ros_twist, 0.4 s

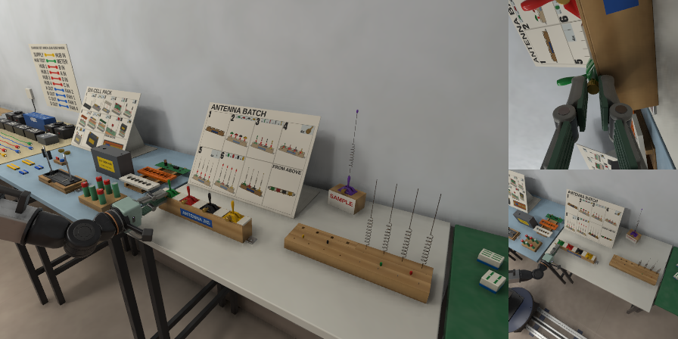R 391 588 60, 0 100 0, -22 0 -97, 10. Base. Camera 1034 119 476, -51 76 -41, 83 55 -2

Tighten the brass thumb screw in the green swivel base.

twist: {linear: {x: 0.000, y: 0.000, z: 0.000}, angular: {x: -0.01, y: -0.05, z: 0.00}}
gripper: {position: 0.025}
cmd_vel: {linear: {x: 0.000, y: 0.000}, angular: {z: 0.000}}
